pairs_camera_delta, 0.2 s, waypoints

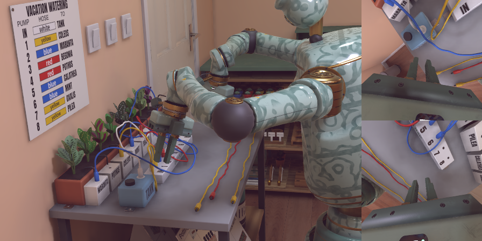R 106 -15 1794, -14 91 38, -77 -35 54, 19. L -50 101 1402, -26 95 15, 87 16 47, 19. Base. Camera 632, -6 -96 -29

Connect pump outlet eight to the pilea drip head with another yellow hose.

R: position x=+22 y=-10 z=+30 rotation rx=+7.9 ry=-2.9 rz=-9.1 | L: position x=+23 y=+5 z=-4 rotation rx=-9.2 ry=+9.9 rz=-3.4 | base forward=+0 left=+0 turn_left=+0.0
